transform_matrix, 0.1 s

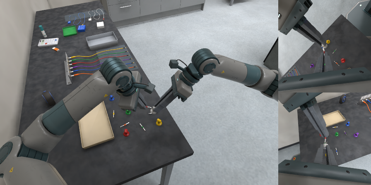R 530 7 125, 9 61 -79, 89 -41 -21, 13. L 551 63 146, 18 -35 -92, -79 50 -34, 5. Camera 143 203 682, 65 -20 -73, -35 -94 -5
right matrix: 0.451 0.888 0.094 0.530 0.679 -0.409 0.609 0.007 0.579 -0.211 -0.787 0.125; gripper: 0.013
left matrix: -0.583 -0.792 0.180 0.551 -0.791 0.504 -0.347 0.063 0.184 -0.344 -0.921 0.146; gripper: 0.005

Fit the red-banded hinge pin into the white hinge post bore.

right matrix: 0.451 0.888 0.094 0.530 0.679 -0.409 0.610 0.007 0.580 -0.211 -0.787 0.125; gripper: 0.000
left matrix: -0.596 -0.784 0.171 0.550 -0.782 0.520 -0.342 0.058 0.179 -0.338 -0.924 0.144; gripper: 0.000
